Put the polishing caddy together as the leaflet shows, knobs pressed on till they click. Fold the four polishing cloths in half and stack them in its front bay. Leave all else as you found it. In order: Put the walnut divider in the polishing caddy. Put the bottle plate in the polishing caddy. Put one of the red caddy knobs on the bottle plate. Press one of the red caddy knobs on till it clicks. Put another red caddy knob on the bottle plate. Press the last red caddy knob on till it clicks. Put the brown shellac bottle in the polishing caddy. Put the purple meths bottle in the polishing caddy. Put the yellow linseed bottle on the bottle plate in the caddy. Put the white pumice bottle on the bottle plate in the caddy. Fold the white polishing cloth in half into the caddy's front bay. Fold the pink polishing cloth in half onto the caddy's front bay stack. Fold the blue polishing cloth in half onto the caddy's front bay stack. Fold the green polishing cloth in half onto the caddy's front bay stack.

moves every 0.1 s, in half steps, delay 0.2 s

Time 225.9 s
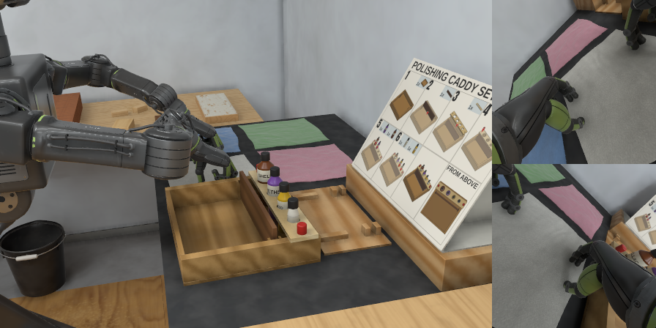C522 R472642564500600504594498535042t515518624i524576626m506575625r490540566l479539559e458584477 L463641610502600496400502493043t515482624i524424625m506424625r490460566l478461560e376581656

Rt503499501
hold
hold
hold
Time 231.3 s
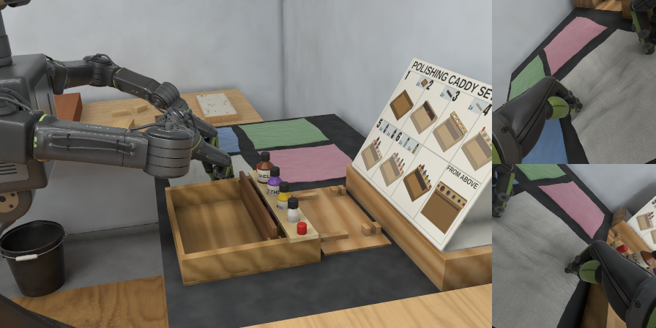C522 R472642564498600503594501534000t514553623i525546624m504555625r490543556l478542551e458584477 L463641611499600495400499493000t514454625i524452625m508447626r491460562l479461557e377581656

Lr500500497l500500498
Ll500500498
Lr499499498l500499498
hold
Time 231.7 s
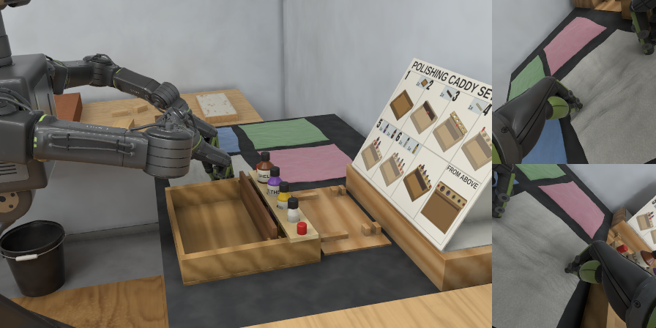C522 R472642564498600503594501534000t514553623i525546624m504555625r490543556l478542551e458584477 L463641610499600495400499493000t514453624i524453625m507447626r491460559l479460553e377581656

Ll500499499
Lr500499499l500499499
hold
Lr500498499l500499499
hold
hold
hold
Lr500499500
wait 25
R498496496 L497494499
R498492496 L497490499
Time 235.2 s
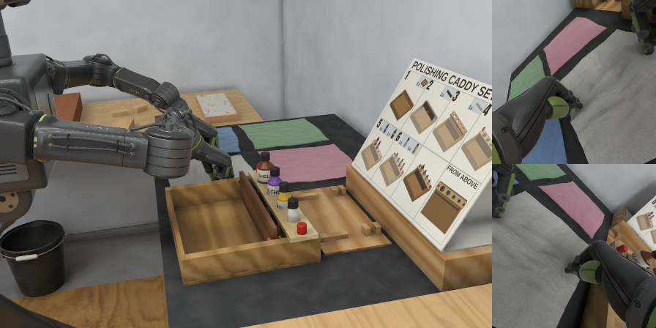C522 R472642564498600503594501534000t514553623i525546624m504555625r490543556l478542551e458584477 L463641610499600495400499493000t514453624i524453625m507447626r490457556l478458551e377581656

R498488496 L499486498
R498484496i494489495 L501482497
R499482498m501488494 L501480497
R499484498 L499482498
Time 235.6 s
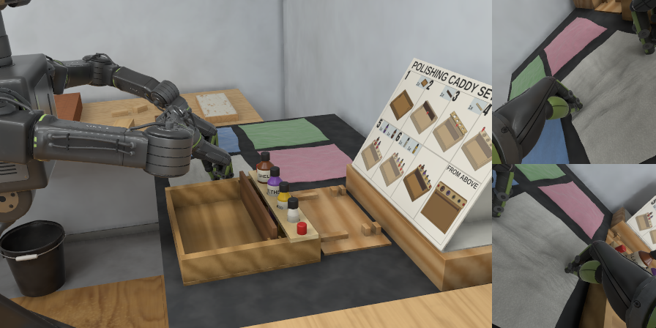C522 R472640564498600503594501534000t514552623i524546624m504555625r490543556l478542551e458583477 L463639611499600495400499493000t514453624i524453625m507447626r490457556l478458551e377580656

R497486499t501491502i501504500m501502501r500499502l501499502 L499486498t501504500i500497501m500502499r500501502l501501502
R497488499i502503501r500498505l501498505 L499490498m499501500r500502505l501502505
Rt500492502i503503501r500498507l501498506 Lt502504499r500502507l501502506
R499496498t501498500i502502500m500499499r500499504l500499503 Lt502499499l500501505
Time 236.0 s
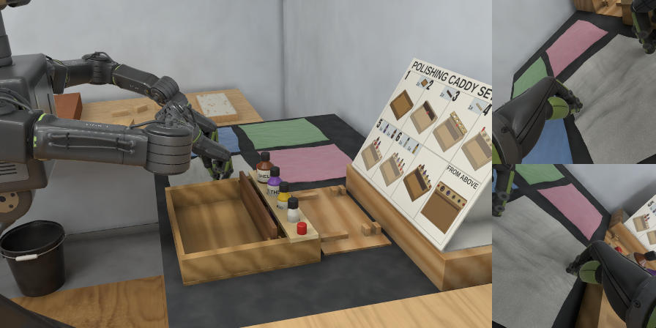C522 R472638564498600503594501534000t513549623i523547625m506557626r490542558l479541553e458582477 L463637611499600495400499493000t514457625i524450626m506447626r490458558l479459553e377579656

Rt500498500r500500501 Lt502497498i500501499m500502499
Rt500497500m500499500 Lt501495498i500502499m500503498l501500500
Rt500498500r500500499 Lr500500499l500500499
Rt500495501i503506502m500502501 Lt501499500i500499501m500499500
